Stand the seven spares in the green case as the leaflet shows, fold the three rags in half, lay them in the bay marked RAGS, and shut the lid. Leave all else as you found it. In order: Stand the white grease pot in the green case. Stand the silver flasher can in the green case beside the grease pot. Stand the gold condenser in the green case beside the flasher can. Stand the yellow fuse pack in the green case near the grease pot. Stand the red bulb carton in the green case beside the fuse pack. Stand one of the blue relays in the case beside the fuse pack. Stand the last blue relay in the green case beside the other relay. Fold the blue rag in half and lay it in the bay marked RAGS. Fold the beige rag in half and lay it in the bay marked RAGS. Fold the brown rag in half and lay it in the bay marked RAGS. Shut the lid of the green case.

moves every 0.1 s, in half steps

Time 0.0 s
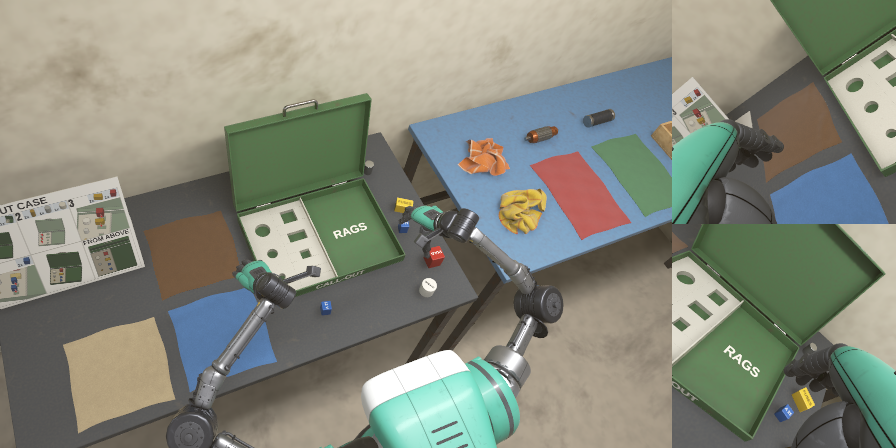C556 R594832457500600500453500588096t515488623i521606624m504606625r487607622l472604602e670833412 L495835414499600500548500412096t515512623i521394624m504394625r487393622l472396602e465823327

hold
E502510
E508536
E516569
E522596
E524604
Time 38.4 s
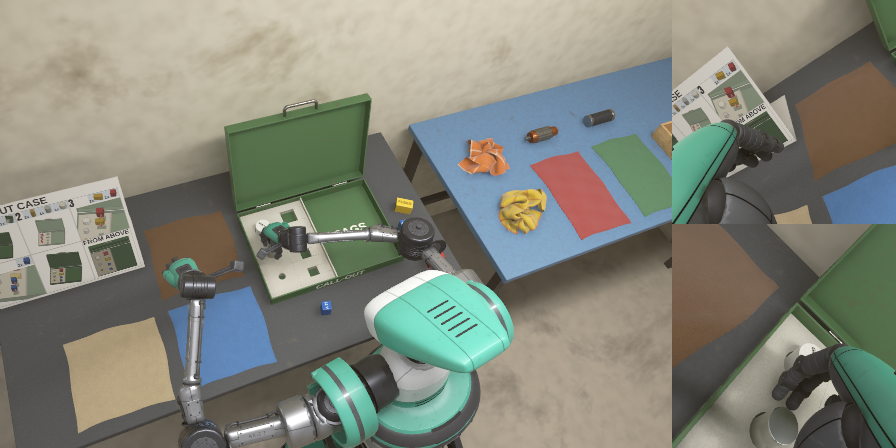C556 R500901483500600500448500585041t515518625i524575625m506575626r490541566l478540559e599849466 L453842418500600500552500415096t515512623i521394624m504394625r487393622l472396602e469832321

R502486501
R500472500
R501456498l500499500
R504448500
R521450504
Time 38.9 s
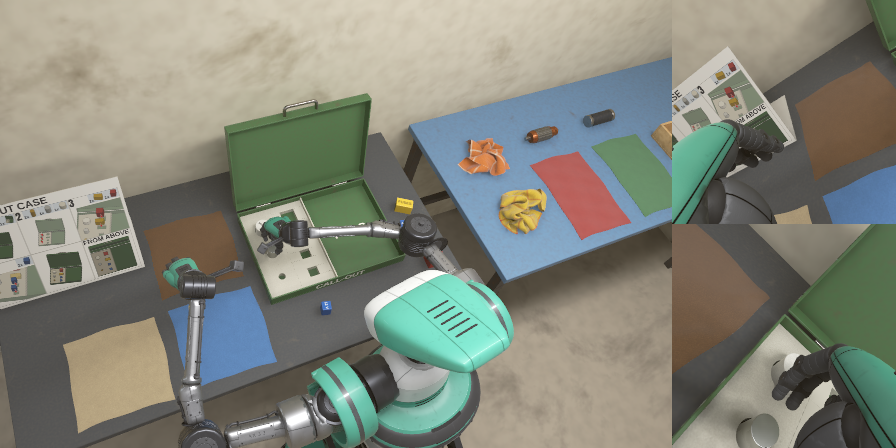C556 R500892483500600500448500585041t515519625i524575625m506575626r490540566l479539559e599846467 L452842418500600500552500415096t515512623i521394624m504394625r487393622l472396602e469832321

R542460507500502500500
R568474512
R587484516500502500500
R597490518
R602490518499502497500
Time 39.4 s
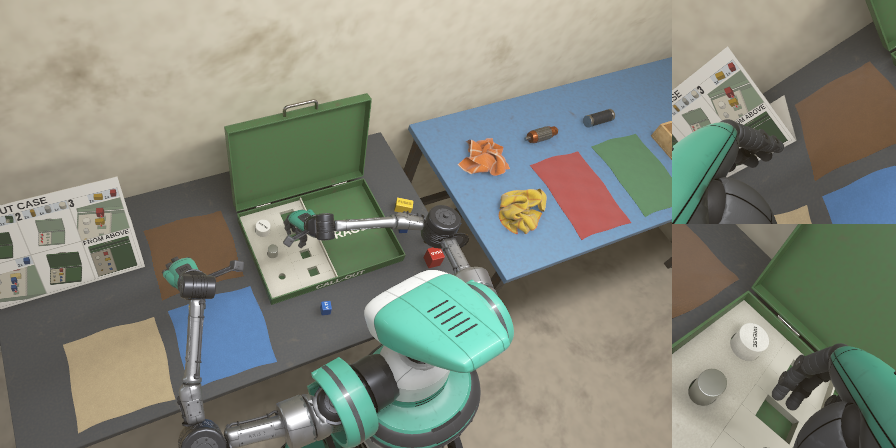C556 R520886486499600500449499586041t515519625i524575625m506575626r490540566l479539559e616843473 L453842418500600500552500415096t515512623i521394624m504394625r487393622l472396602e469832321

R603492517499502497500
R600492517
R600492517498502499500
R600492517
R603492517500502500500
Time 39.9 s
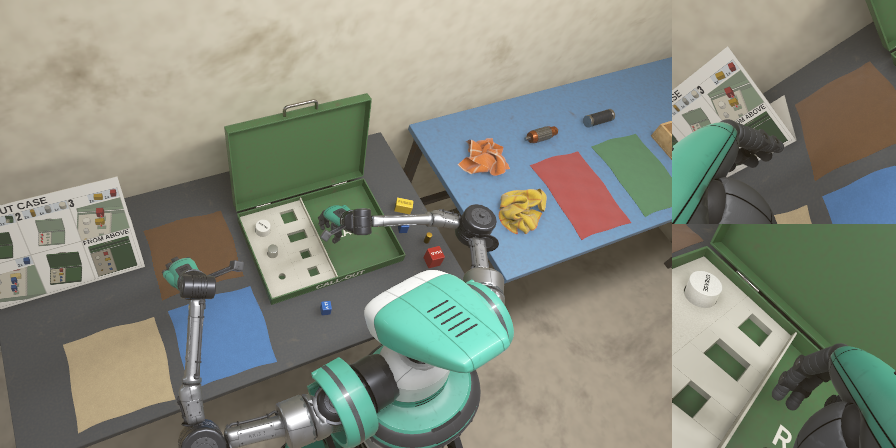C556 R545884491500600500450500587041t515519625i524575625m506575626r490540566l479539559e641842475 L453842418500600500552500415096t515512623i521394624m504394625r487393622l472396602e469832321

R601492515500502500500
R600492517
R600492517499502497500
R600494517
R600498517
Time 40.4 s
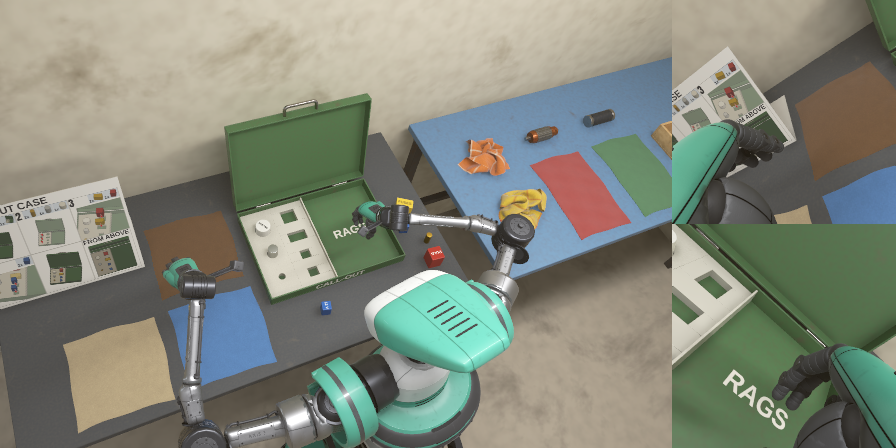C556 R571882495500600501452499587041t515519625i524575625m506575626r490540566l479539559e666840468 L453842418500600500552500415096t515512623i521394624m504394625r487393622l472396602e469832321

R600502517
R600504517
R600504517
R599502519500502500500
R600504517
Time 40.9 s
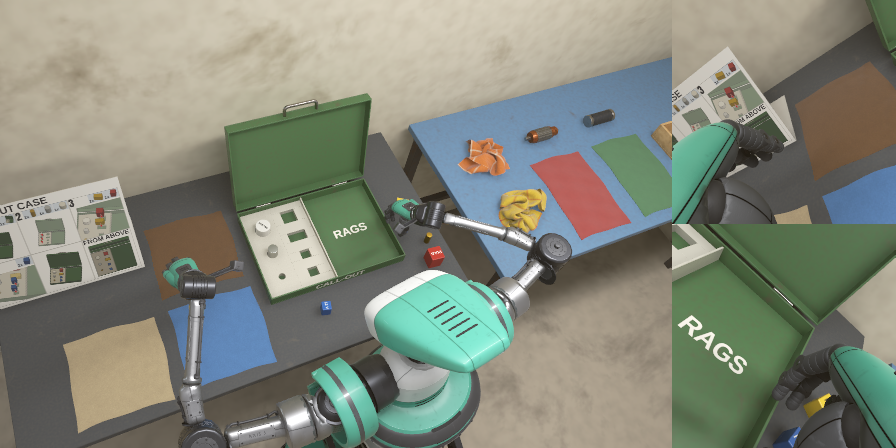C556 R596883499500600501452499588041t515519625i524575625m506575626r490540566l479539559e688837451 L453842418500600500552500415096t515512623i521394624m504394625r487393622l472396602e469832321

R600504517
R600504517
R597504518t500501500i500499500m500499500
R589508515
R576514514e524492446
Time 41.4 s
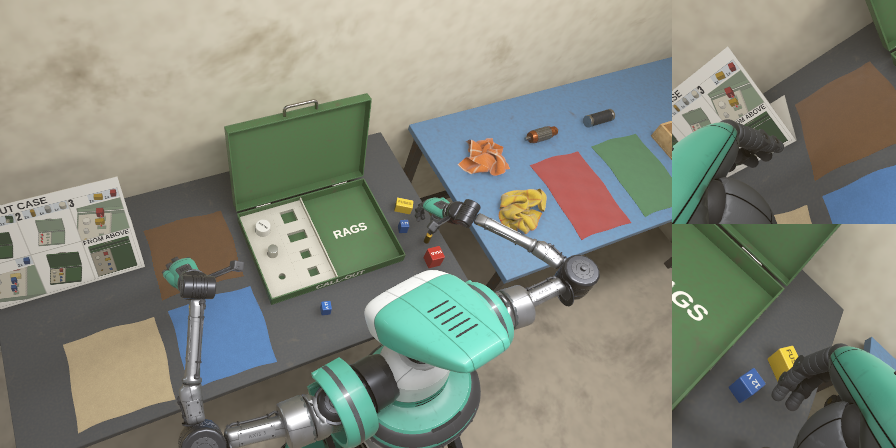C556 R619885503500600501452499588040t515519625i524574625m506574626r490540566l479539559e700832432 L453842418500600500552500415096t515512623i521394624m504394625r487393622l472396602e469832321

R550522510
R525526506
R509524501
R503520499
hold
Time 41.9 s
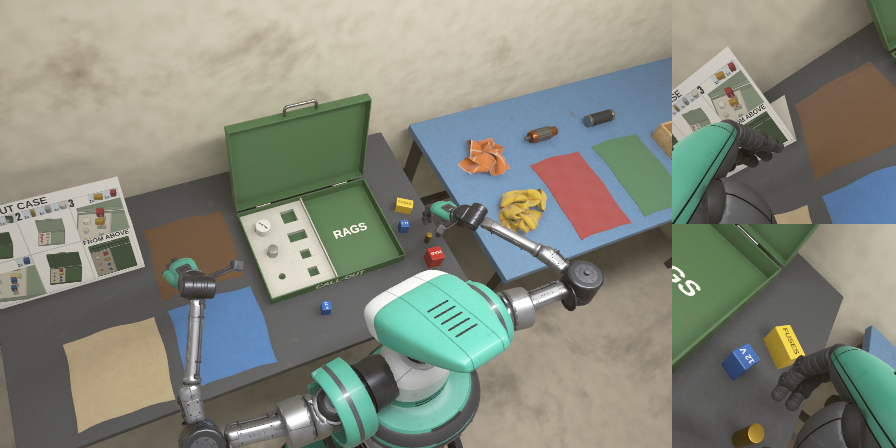C556 R626891504500600500452500588039t515519625i524574625m506574626r490540566l479539559e702831428 L453842418500600500552500415096t515512623i521394624m504394625r487393622l472396602e469832321

R498504499
hold
hold
R500506500t500501500
R500514500m500499500
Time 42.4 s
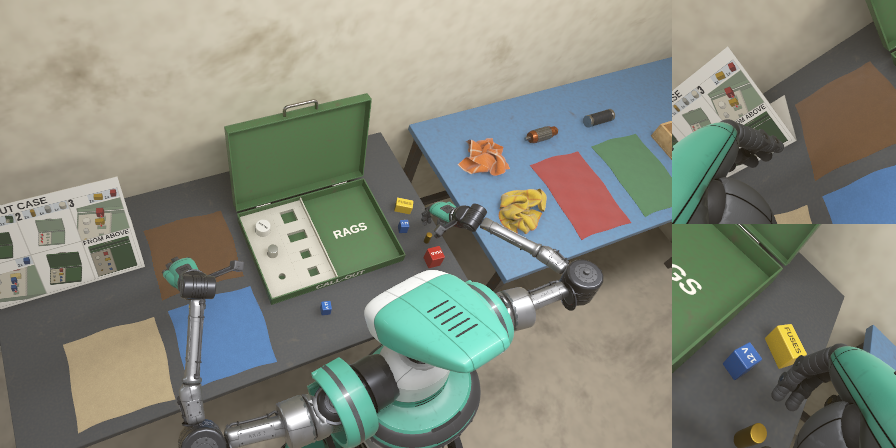C556 R626892504500600500452500588039t515520625i524574625m506574626r490540566l479539559e701831428 L453842418500600500552500415096t515512623i521394624m504394625r487393622l472396602e469832321

R500522500t500505499i499498500m500497499
R500528500t500502500i500498500m500498500
R500530500t500503500i500499500m500498500
R500528500499498502500t500506499i500497500m500496499r500501498l500501498
R500526500t500501500i500499500m500499500r499500500l500501500
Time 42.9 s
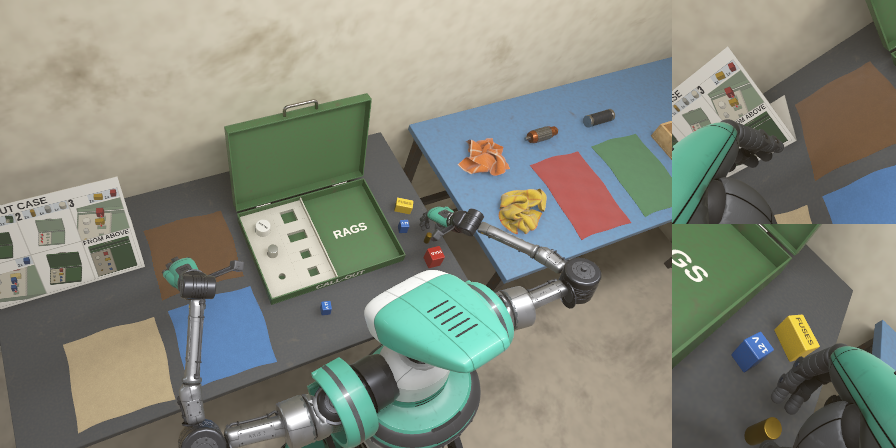C556 R625899504500600500452500587029t515526624i524571625m506569625r490541565l478539558e701832429 L453842418500600500552500415096t515512623i521394624m504394625r487393622l472396602e469832321

R500522500r500500501l500500501
R500518500
R500512500
R500506500i500499500
hold
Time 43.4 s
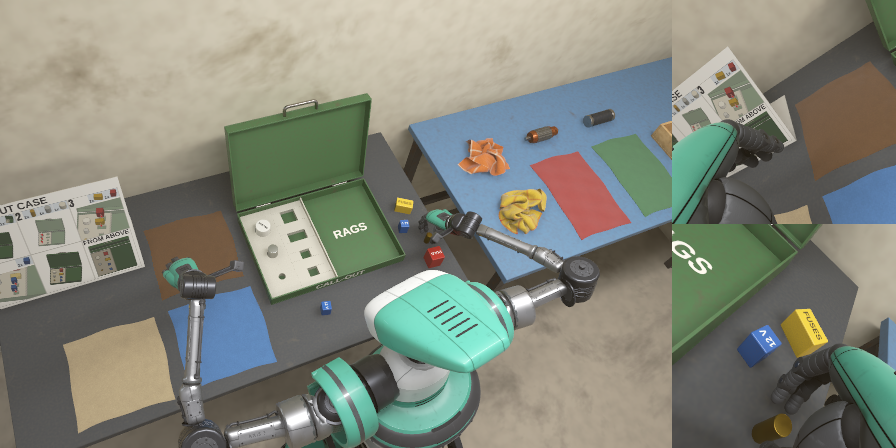C556 R625902504500600500452500587031t515524624i524570625m506570625r490540566l478539560e701832430 L453842418500600500552500415096t515512623i521394624m504394625r487393622l472396602e469832321

hold
Rt500502500i500498500m500497500
Rt500505500i500495500m500495500
Rm500495500
Rt500504500i500495500m500495500
Rt500504500i500495500m500495500
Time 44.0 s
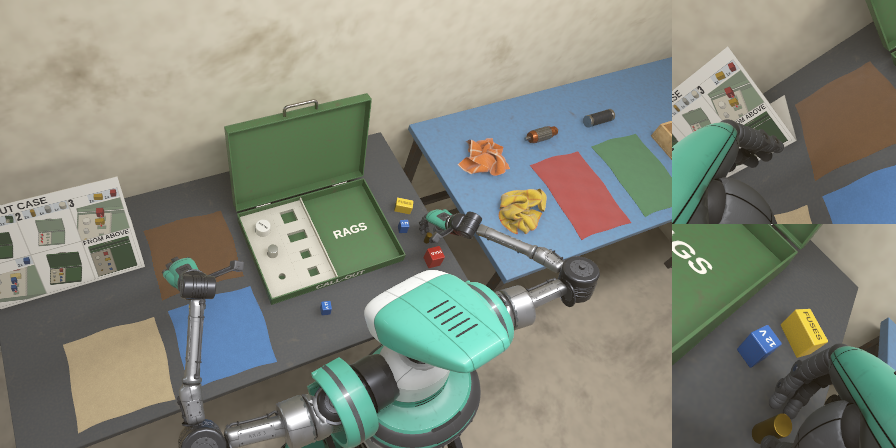C556 R625902504500600500451500587021t515529624i524565625m506565625r490540566l478539560e701832430 L453842418500600500552500415096t515512623i521394624m504394625r487393622l472396602e469832321

Rt500504500i500495500m500495500
Rt500504500i500495500m500495500
Rt499502500i500495500m500497500
Rt499499500i500495500m500500499
Rt500503499i500499500m500498499
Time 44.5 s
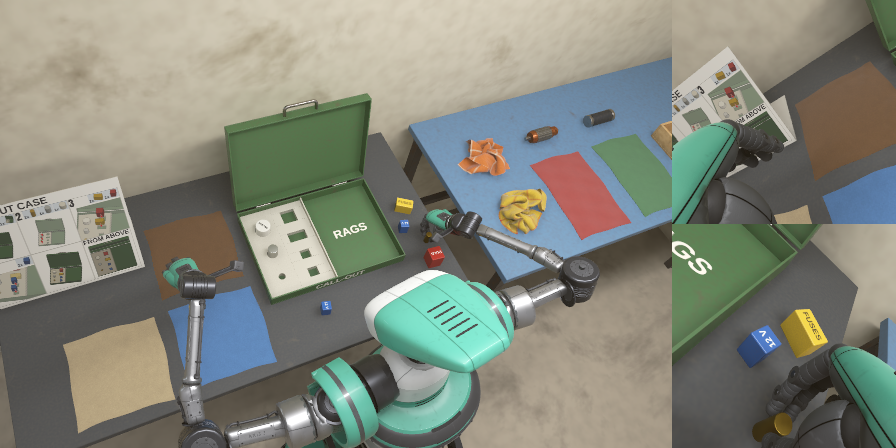C556 R625902504499600500451500587014t515530625i524558626m506560626r490540566l478539560e701832430 L453842418500600500552500415096t515512623i521394624m504394625r487393622l472396602e469832321

Rt501508498i499499499m500496498r500500499l501500499
Rt501510498i499499499m500495499r500500497l501500497
Ri499497499
Rt500507498m500495498r500500497l501500497
Rr500500497
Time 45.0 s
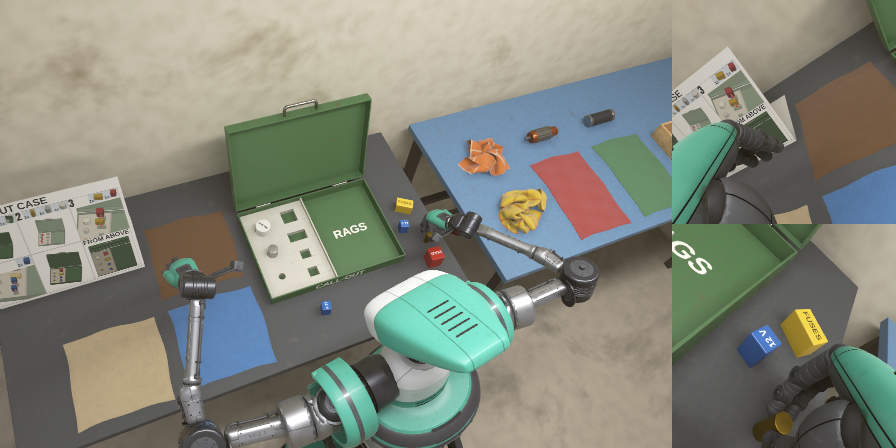C556 R625902504500600500451500587012t516533625i524559626m506560626r490540563l479539557e701832430 L453842418500600500552500415096t515512623i521394624m504394625r487393622l472396602e469832321

Rr500500497l500500498
hold
Rr500501497l500501498
hold
R500498500
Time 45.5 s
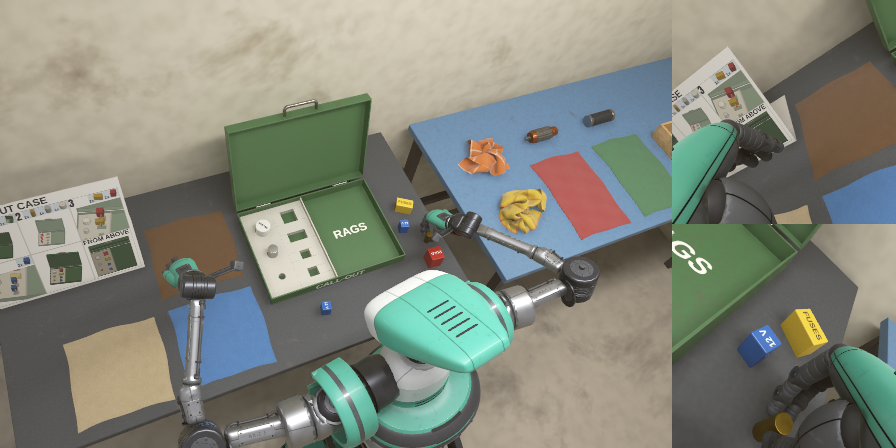C556 R625902504500600500451500587012t516532624i524558626m506560626r491541559l479540553e701832430 L453842418500600500552500415096t515512623i521394624m504394625r487393622l472396602e469832321

R500486500r499501499l500501499
R499470502
R499454502
R497444501
R493442500e503506495
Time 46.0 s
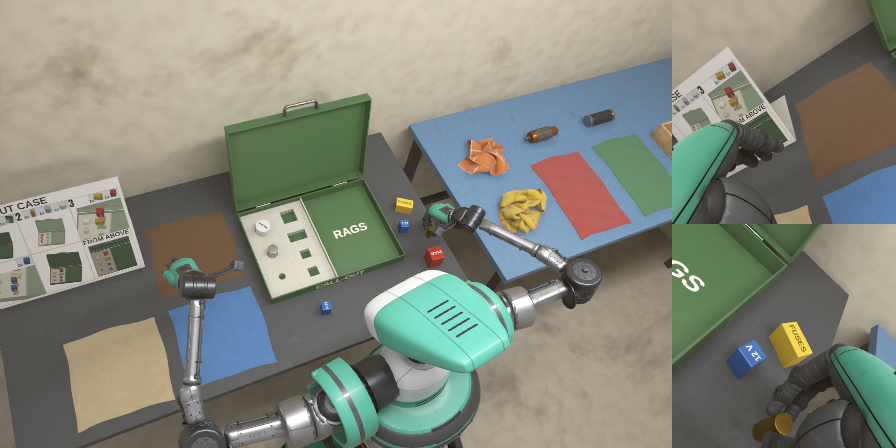C556 R625893505499600500452500588012t516532624i524558626m506560626r490542558l479541553e701831429 L453842418500600500552500415096t515512623i521394624m504394625r487393622l472396602e469832321

R483448497
R460462489
R435476479
R416486472499498497500
R408492466
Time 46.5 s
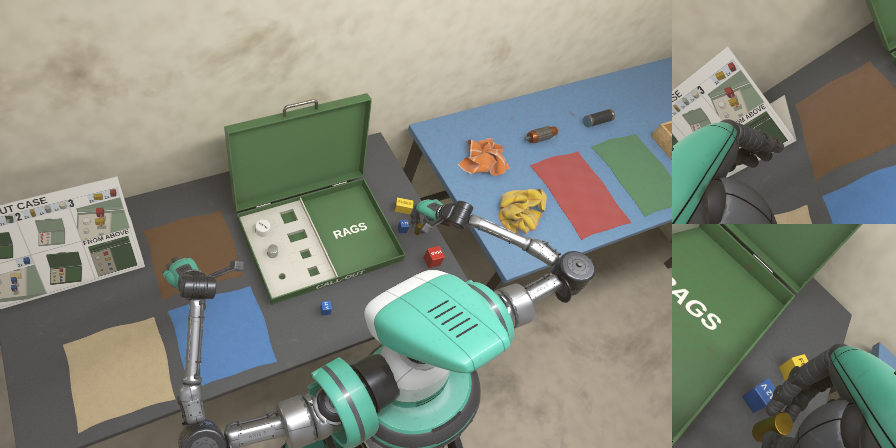C556 R611885500500600500451501587012t516532624i524558626m506560626r490542558l479541553e698833436 L453842418500600500552500415096t515512623i521394624m504394625r487393622l472396602e469832321

R405494467
R405494467
R403492466500498500500t500509497r500501499
R403492466t500508498m500496499
R405494467t500507498
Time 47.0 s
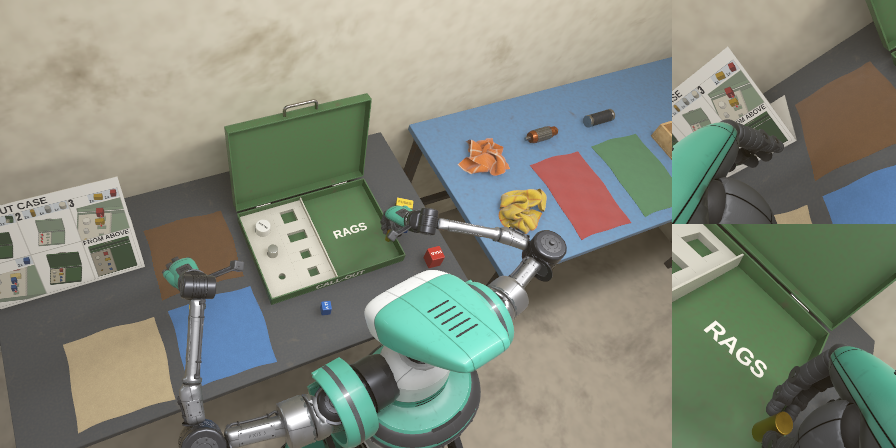C556 R586884492501600500450501587012t516532624i524558626m506560626r490542557l479541552e685838454 L453842418500600500552500415096t515512623i521394624m504394625r487393622l472396602e469832321

R405494467501498503500e422512565
R405492467
R405494467500498500500
R406496465
R404500464
